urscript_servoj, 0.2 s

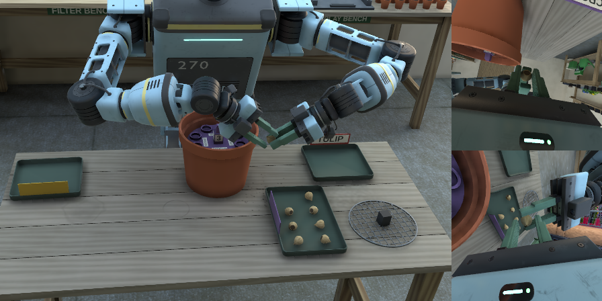R joints 101 19 -72 100 -91 53 74, 482 113 989, 2 80 -61, -1 61 80, 33. L joints 107 59 -83 110 -53 50 -55, 480 131 978, 1 -83 -56, 100 1 0, 23. Torso joints 396. Base. Camera 1642 -188 1780, -81 13 -58, 13 99 5
servoj([1.7672, 0.3399, -1.2561, 1.7418, -1.5869, 0.9258, 1.2838]) # right
rq_move(179) # right
servoj([1.8703, 1.0279, -1.4418, 1.9166, -0.9183, 0.8717, -0.9660]) # left
rq_move(202) # left
set_torso([0.396])
set_base([0.000, 0.000, 0.0000])

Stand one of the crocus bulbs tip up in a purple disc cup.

servoj([1.7658, 0.3371, -1.2578, 1.7393, -1.5903, 0.9236, 1.2841]) # right
rq_move(208) # left
